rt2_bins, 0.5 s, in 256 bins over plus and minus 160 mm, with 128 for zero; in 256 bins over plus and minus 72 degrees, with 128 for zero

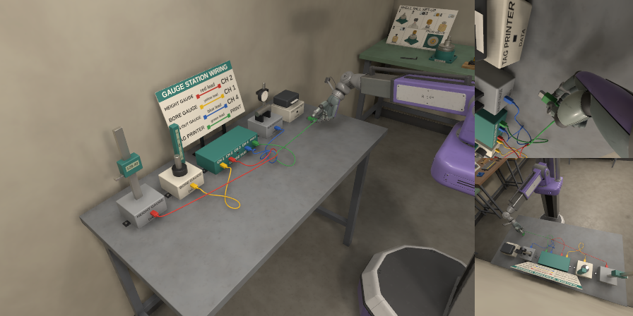R 704 -33 934, 29 94 -17, 6 -19 -98, 4, tips 20 50 116, 19 75 123, 3 64 125, -8 25 75, -19 28 73. Base. Camera 30 1230 1720, 56 -59 -58, -76 -65 -6

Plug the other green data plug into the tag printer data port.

0 147 90 116 131 119 127 255 128 128 128 128 128 128 128 128 128 128 128 128 128 128 128 128 128 128
